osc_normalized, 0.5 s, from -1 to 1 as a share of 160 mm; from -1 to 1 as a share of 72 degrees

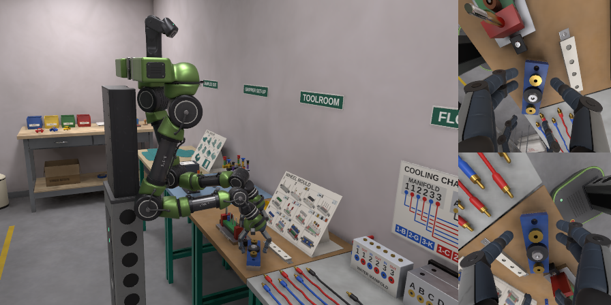R 344 -305 939, 1 0 -100, -86 50 0, 69, tips 0 -44 145, 12 42 147, -12 43 147. L 417 -171 965, 0 0 -100, 88 -48 0, 52, tips 0 35 146, 12 -34 147, -12 -34 147. Base. Camera -322 -1433 1660, 42 87 -24, 90 -43 2

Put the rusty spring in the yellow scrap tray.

[0.000, 0.000, 0.000, 0.000, 0.000, 0.000, -0.11, 0.000, 0.000, 0.000, 0.000, 0.000, 0.000, 0.000, 0.000, 0.000, -0.050, 0.432, 0.313, 0.000, 0.006, 0.188, 0.57, 0.000, -0.049, 0.000, 0.000, 0.038, 0.001, 0.000, 0.039, 0.001, 0.000, 0.000, 0.000]
